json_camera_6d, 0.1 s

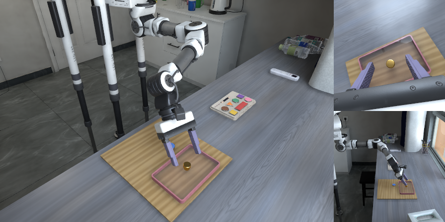R 57 132 672, 33 94 8, -83 33 -44, 74. Base. Camera 1362, 0 -81 -59
{"arm": {"position": [0.057, 0.132, 0.672], "rotation": [0.444, -0.083, -0.892, -0.833, 0.330, -0.445], "gripper": 0.074}, "base": [0.000, 0.000, 0.000]}

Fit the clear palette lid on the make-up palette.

{"arm": {"position": [0.058, 0.136, 0.675], "rotation": [0.438, -0.086, -0.895, -0.833, 0.335, -0.440], "gripper": 0.044}, "base": [0.000, 0.000, 0.000]}
